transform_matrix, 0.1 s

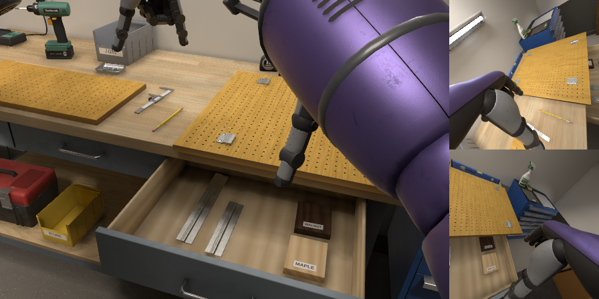R 720 -191 1046, 0 0 -100, 100 0 0, 168, tips 26 -18 216, 37 182 218, 7 183 219, -22 184 213, -49 181 180. L 613 447 1089, -1 0 -100, -100 1 1, 115, tips 26 17 216, 27 -172 220, 11 -76 130, -17 -71 115, -38 -68 105. Camera 287 -596 1400, 41 75 -52, 89 -46 4
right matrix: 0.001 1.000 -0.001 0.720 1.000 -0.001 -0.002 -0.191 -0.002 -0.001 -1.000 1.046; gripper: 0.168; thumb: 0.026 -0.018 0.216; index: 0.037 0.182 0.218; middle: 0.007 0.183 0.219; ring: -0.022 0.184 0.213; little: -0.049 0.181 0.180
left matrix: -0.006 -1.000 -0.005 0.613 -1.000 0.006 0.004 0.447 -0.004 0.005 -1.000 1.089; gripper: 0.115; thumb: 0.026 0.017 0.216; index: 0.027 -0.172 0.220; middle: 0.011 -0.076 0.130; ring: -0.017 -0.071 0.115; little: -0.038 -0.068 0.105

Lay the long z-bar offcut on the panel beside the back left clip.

right matrix: 0.001 1.000 0.001 0.720 1.000 -0.001 -0.002 -0.191 -0.002 0.001 -1.000 1.046
left matrix: -0.049 -0.999 -0.006 0.611 -0.999 0.049 0.005 0.424 -0.005 0.007 -1.000 1.077; gripper: 0.100; thumb: 0.026 0.004 0.217; index: 0.027 -0.163 0.219; ring: -0.017 -0.070 0.116; little: -0.037 -0.068 0.104
